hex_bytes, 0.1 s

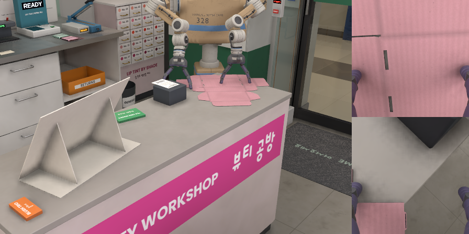R 7 755 2049, -8 89 -44, -100 -8 1, 126, tips 0 -74 146, 0 74 146. L 319 760 2128, 1 99 -14, -100 0 -5, 126, tips 0 76 145, 0 -75 146. Base. Camera 775, 0 41 91, 100 0 0

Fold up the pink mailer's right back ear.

8067F57EC8008008000008008008008008008008008008008008008000DD800800800800800800800800800
